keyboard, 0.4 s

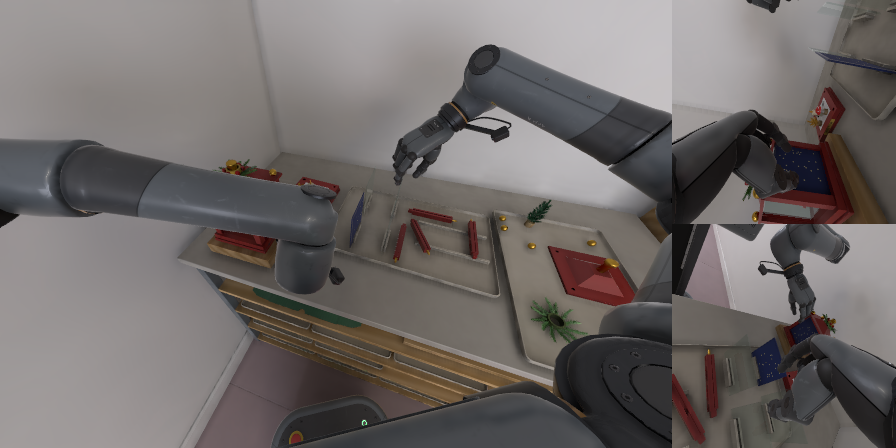R 177 320 472, -12 98 17, -93 -5 -37, 26, tips 16 17 124, 26 75 125, 6 44 74, -13 40 67. L -113 352 353, -59 66 46, -29 35 -89, 17, tips 17 -23 124, 25 -69 125, 6 -44 75, -13 -40 67. Base. Camera 515, 0 72 69, 100 0 0

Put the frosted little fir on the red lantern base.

R> d84 f2 s48 k1 q2 l2 L> x1
